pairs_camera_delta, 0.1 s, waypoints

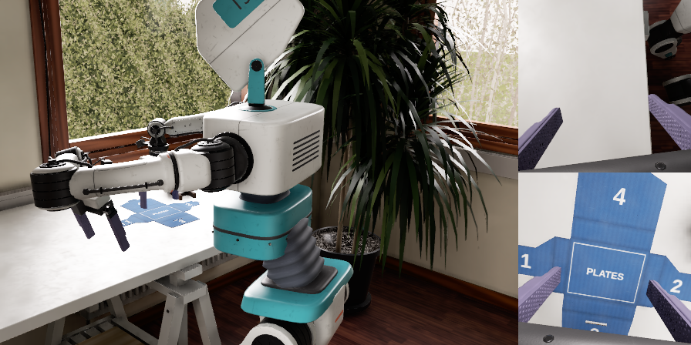R -348 98 1979, -2 96 27, 67 -19 71, 128. L -412 181 1524, 19 81 56, 82 17 -54, 128. Base. Camera 695, 2 -96 -28

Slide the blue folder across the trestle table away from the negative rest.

R: position x=-1 y=+33 z=+11 rotation rx=-0.2 ry=-0.1 rz=+0.3 grip=-38 | L: position x=+1 y=+1 z=+0 rotation rx=+0.2 ry=+0.0 rz=-0.5 | base forward=+0 left=+0 turn_left=+0.0
